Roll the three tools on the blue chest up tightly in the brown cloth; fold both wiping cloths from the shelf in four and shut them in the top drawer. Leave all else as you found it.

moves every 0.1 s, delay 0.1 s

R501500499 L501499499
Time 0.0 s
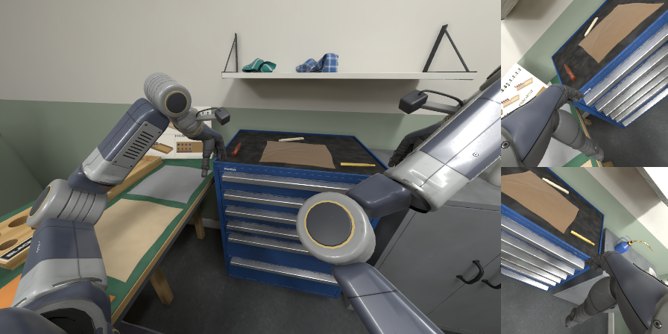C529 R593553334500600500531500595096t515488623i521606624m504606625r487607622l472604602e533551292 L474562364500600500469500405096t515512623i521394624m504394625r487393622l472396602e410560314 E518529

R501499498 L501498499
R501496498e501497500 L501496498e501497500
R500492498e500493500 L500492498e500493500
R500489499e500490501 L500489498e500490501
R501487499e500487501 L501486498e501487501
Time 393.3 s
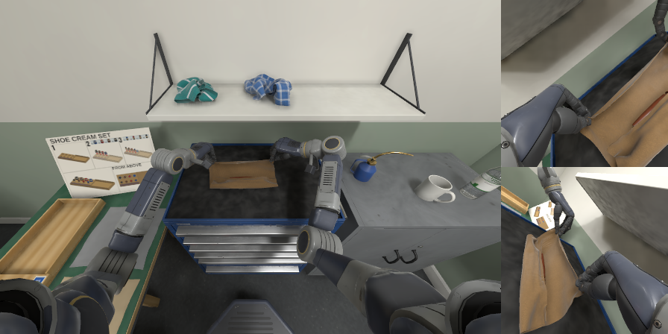C546 R525619376461587529423452541000t514547624i523548625m502549626r487546622l472549609e547620288 L461623377519593531475535410000t514457625i519446626m504449625r487453621l472451610e415620274 E500546

R502495486501503502500 L499496486
R502496487 L499497487501501499500
R501498491500501501500 L499498492
L500498497
L500499499
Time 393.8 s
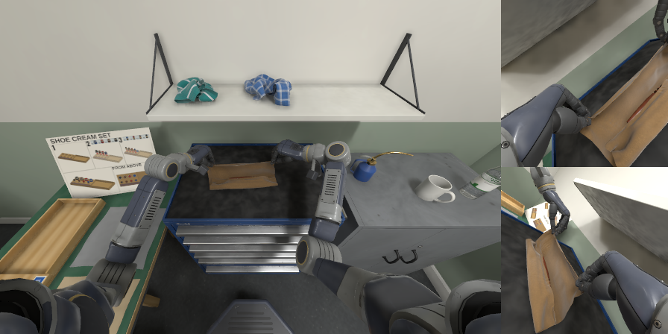C546 R525618372460586531425450543000t514547624i523548625m502549626r487546622l472549609e546623284 L461622372520592533474537411000t514457625i519446626m504449625r487453621l472451610e416623270 E500546

R501499500
hold
hold
hold
R501499499
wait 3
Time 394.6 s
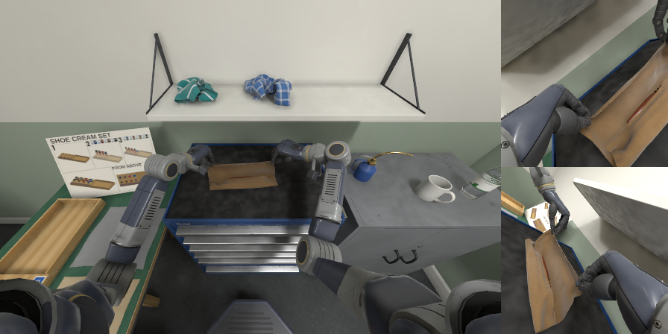C546 R525618372460586531425450543000t514547624i523548625m502549626r487546622l472549609e546623284 L461622372521592533474537411000t514457625i519446626m504449625r487453621l472451610e416623270 E500546

R501501493500502499500 L500501493500499501500
R500503486501503498500 L500502487500498501500
R500505483501504498500 L500503485499498501500
R500506484500504498500 L500504485
R500507485500504498500 L501505487499499501500e502504491
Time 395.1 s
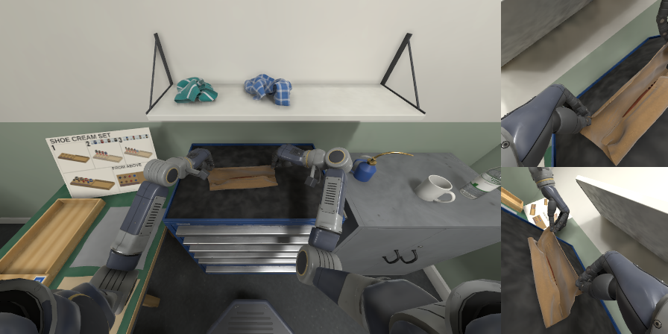C546 R526620366464587534426452547000t514547624i523548625m502549626r487546622l472549609e546627277 L461624367519593532476536410000t514457625i519446627m504449625r487453621l472451610e418626266 E500546

R500508486500504498500 L500506488498498501500t505470486e502503491
R500509487500504497500 L500507488498498501500e504504491
R500510488500504497500 L500507488498498502500
R500511489500504497500 L501508489
R500511490499504497500 L501509489498499501500
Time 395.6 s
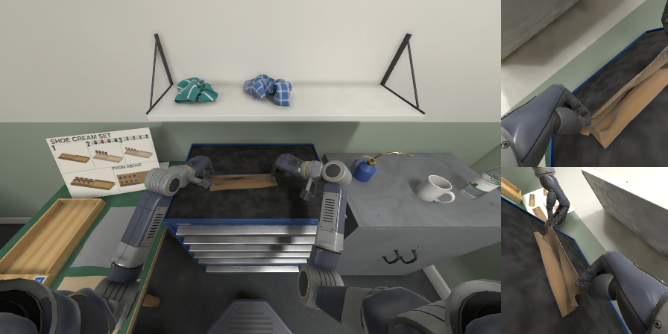C546 R525626360472589536428455553000t514547624i523549625m502549626r487546622l472549609e546632267 L461629361516594530478533408000t514457625i519446626m504449625r487453621l472451610e421629260 E500546

R500512490499504497500 L500510490498498501500
R500513490499504498500 L500510491498498502500
R500513491499505498500 L501510491
R500512492499504497500 L501511492499498501500
R500513492498504497500 L500511492498497501500
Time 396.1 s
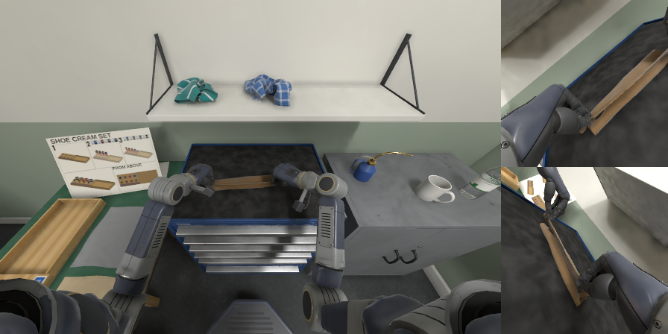C546 R525634355479591536430460560000t514548624i523549625m502549626r487546622l472549609e547635258 L461635356513595527481529406000t514457625i519446627m504449625r487453621l472451610e426632254 E500546

R501513492498504497500 L501511492498498502500
R500513493498503497500 L501511492498498502500
R500512494498503498500 L500510493
R500508495 L500506496499499501500
R500502498500501499500 L500502498
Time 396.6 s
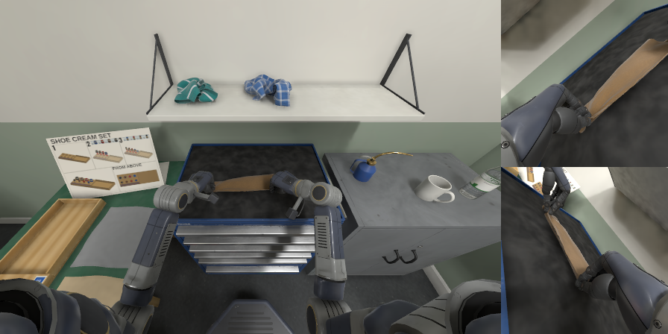C546 R525640352485593534432465565000t514548624i523549625m502549626r487546622l472549609e548636252 L462640353510596525483526405000t514457625i519446627m504449625r487453621l472451610e430634250 E500546

hold
hold
hold
hold
hold
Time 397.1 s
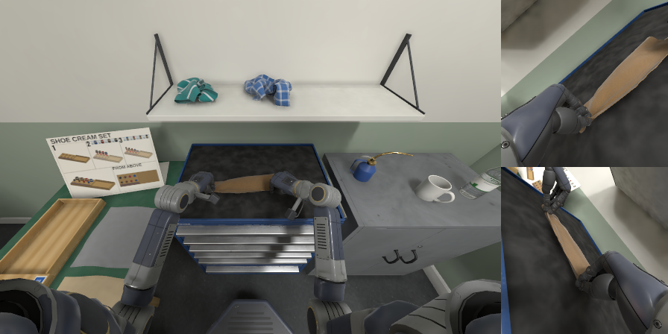C546 R525640352486593534432466565000t514548624i523549625m502549626r487546622l472549609e548636252 L462641353510597524483526405000t514457625i519446627m504449625r487453621l472451610e430634250 E500546

hold
hold
hold
hold
hold
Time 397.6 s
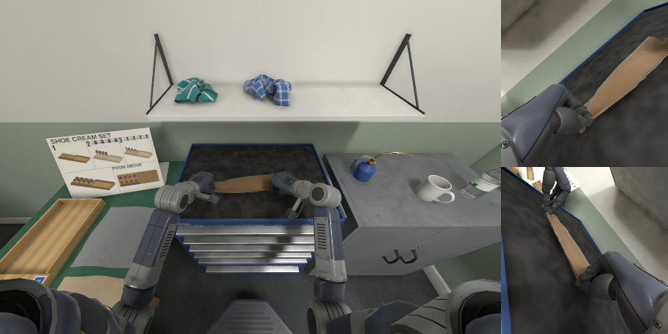C546 R525640352485593534432466565000t514548624i523549625m502549626r487546622l472549609e548636252 L462641353510597524483526405000t514457625i519446627m504449625r487453621l472451610e430634250 E500546

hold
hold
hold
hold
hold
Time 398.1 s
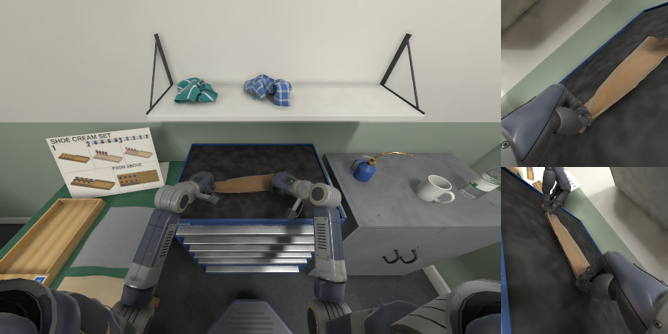C546 R525640352485593534432466565000t514548624i523549625m502549626r487546622l472549609e548636252 L462641353510597524483526405000t514457625i519446627m504449625r487453621l472451610e430634250 E500546

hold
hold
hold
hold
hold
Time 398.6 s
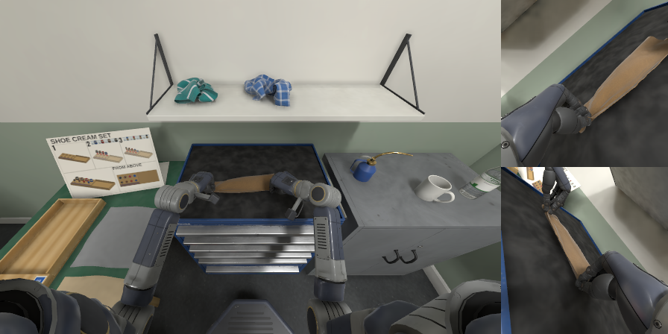C546 R525640352485593534432466565000t514548624i523549625m502549626r487546622l472549609e548636252 L462641353510597524483526405000t514457625i519446627m504449625r487453621l472451610e430634250 E500546

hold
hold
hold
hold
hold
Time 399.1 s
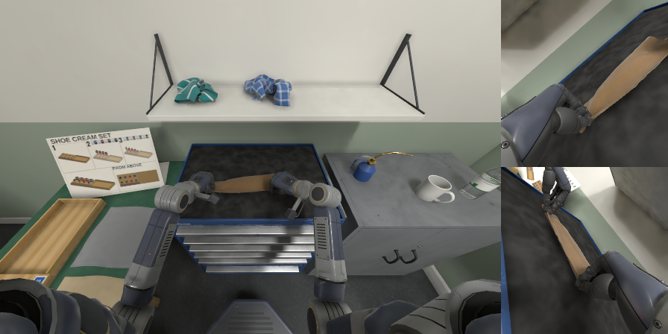C546 R525640352485593534432466565000t514548624i523549625m502549626r487546622l472549609e548636252 L462641353510597524483526405000t514457625i519446627m504449625r487453621l472451610e430634250 E500546

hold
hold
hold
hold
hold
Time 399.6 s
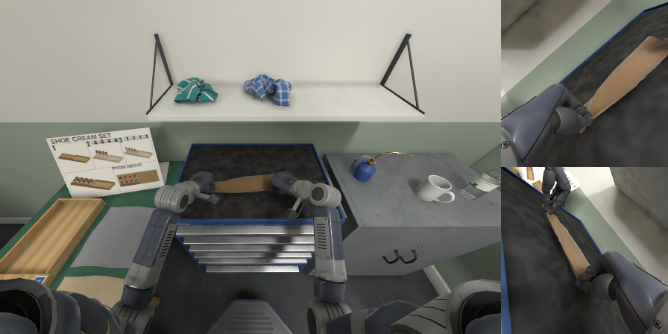C546 R525640352485593534432466565000t514548624i523549625m502549626r487546622l472549609e548636252 L462641353510597524483526405000t514457625i519446627m504449625r487453621l472451610e430634250 E500546

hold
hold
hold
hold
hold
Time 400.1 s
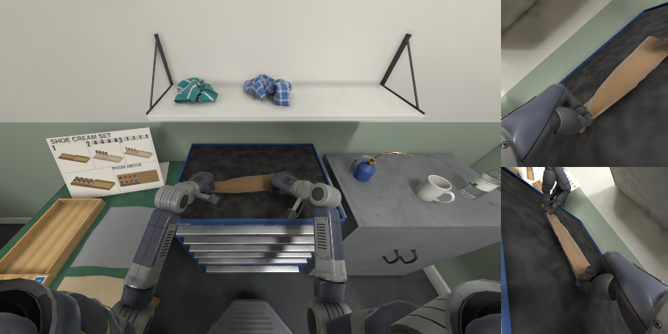C546 R525640352485593534432466565000t514548624i523549625m502549626r487546622l472549609e548636252 L462641353510597524483526405000t514457625i519446627m504449625r487453621l472451610e430634250 E500546

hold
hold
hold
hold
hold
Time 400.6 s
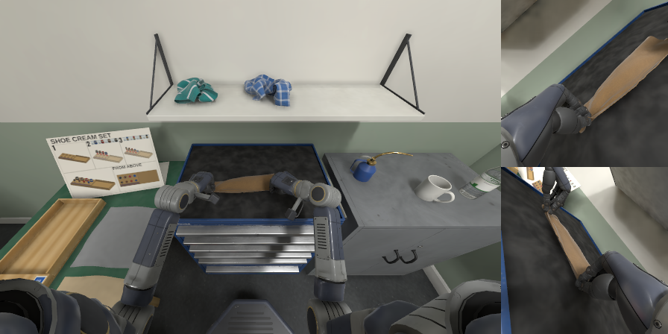C546 R525640352485593534432466565000t514548624i523549625m502549626r487546622l472549609e548636252 L462641353510597524483526405000t514457625i519446627m504449625r487453621l472451610e430634250 E500546

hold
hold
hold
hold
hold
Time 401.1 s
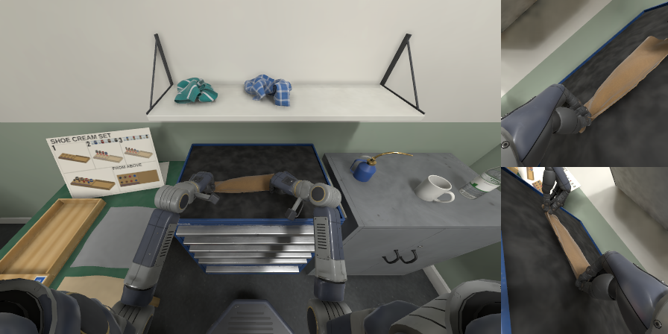C546 R525640352485593534432466565000t514548624i523549625m502549626r487546622l472549609e548636252 L462641353510597524483526405000t514457625i519446627m504449625r487453621l472451610e430634250 E500546

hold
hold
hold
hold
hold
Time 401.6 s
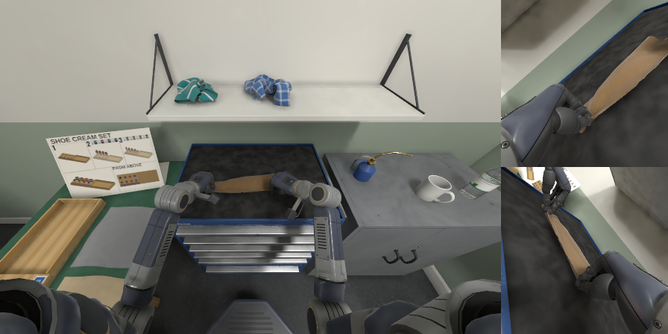C546 R525640352485593534432466565000t514548624i523549625m502549626r487546622l472549609e548636252 L462641353510597524483526405000t514457625i519446627m504449625r487453621l472451610e430634250 E500546

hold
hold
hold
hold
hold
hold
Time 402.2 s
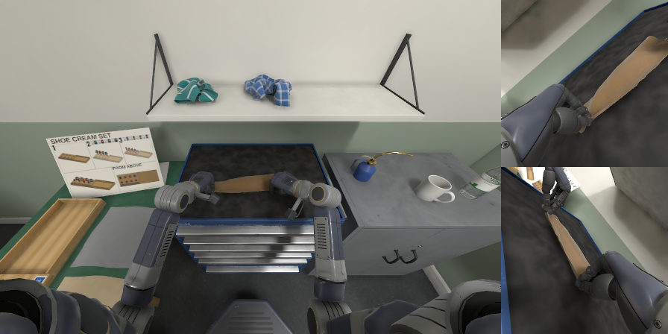C546 R525640352485593534432466565000t514548624i523549625m502549626r487546622l472549609e548636252 L462641353510597524483526405000t514457625i519446627m504449625r487453621l472451610e430634250 E500546

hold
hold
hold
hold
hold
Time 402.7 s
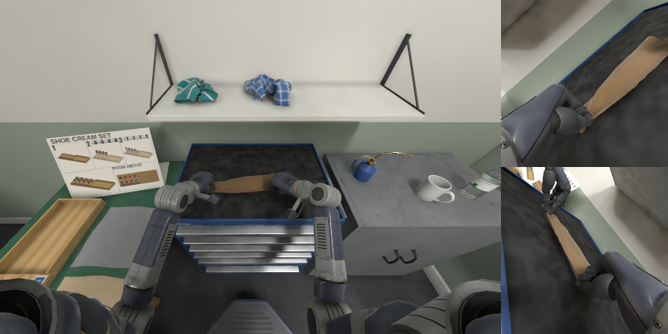C546 R525640352485593534432466565000t514548624i523549625m502549626r487546622l472549609e548636252 L462641353510597524483526405000t514457625i519446627m504449625r487453621l472451610e430634250 E500546

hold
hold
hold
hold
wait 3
R501501497499500499500 L500500499499500500500
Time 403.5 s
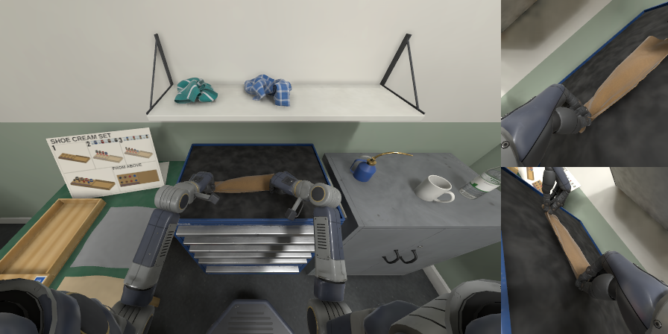C546 R525640352485593534432466565000t514548624i523549625m502549626r487546622l472549609e548636252 L462641353510597524483526405000t514457625i519446627m504449625r487453621l472451610e430634250 E500546

R500502495497500499500 L500501499498500500500
R500501495497500499500 L500502499498500501500
R500501495497499498500 L500502499497500501500
R500502495497499498500 L500502499497500501500
R500502495497500498500 L500502499497500500500
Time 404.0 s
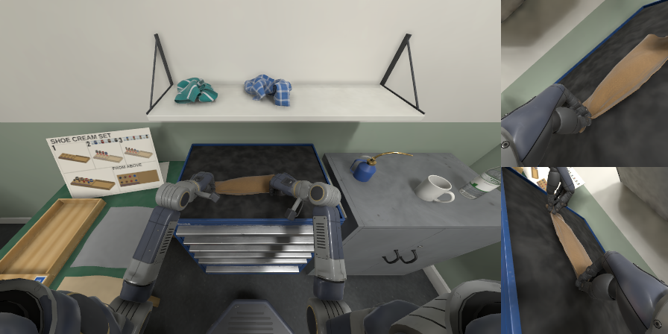C546 R525642350488595528431471566000t514548624i523549625m502549626r487546622l472549609e548636252 L462642353509598520483521404000t514457625i519446627m504449625r487453621l472451610e428633253 E500546

R500501495497500498500 L501502499497500500500
R500501495497500498500 L501501499498500501500
hold
L500500498
hold
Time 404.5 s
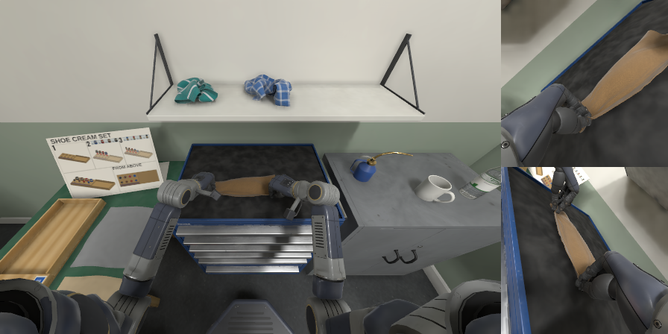C546 R525643348490596524430476568000t514548624i523549625m502549626r487546622l472549609e548636253 L462643353508598517483518403000t514457625i519446627m504449625r487453621l472451610e427633254 E500546

hold
hold
hold
hold
hold
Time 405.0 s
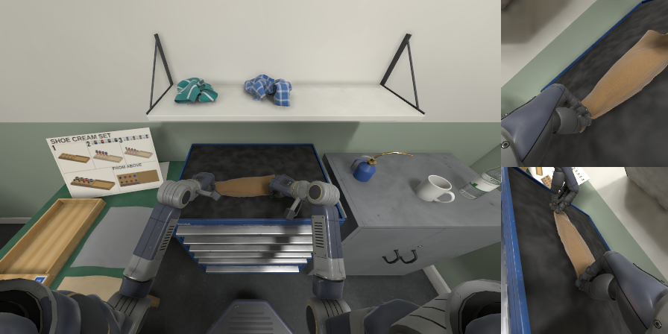C546 R525643348490596524430476568000t514548624i523549625m502549626r487546622l472549609e548636253 L462643353508598517483518403000t514457625i519446627m504449625r487453621l472451610e427633254 E500546

hold
hold
hold
hold
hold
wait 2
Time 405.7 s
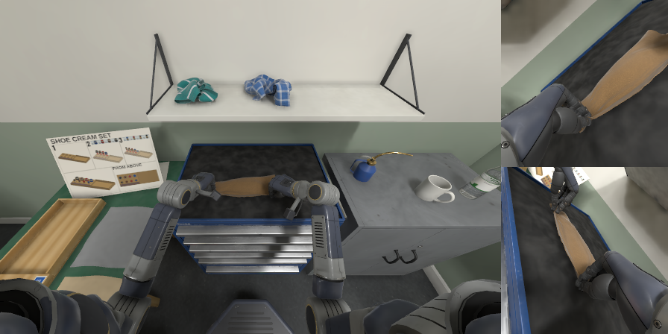C546 R525643348490596524430476568000t514548624i523549625m502549626r487546622l472549609e548636253 L462643353508598517483518403000t514457625i519446627m504449625r487453621l472451610e427633254 E500546

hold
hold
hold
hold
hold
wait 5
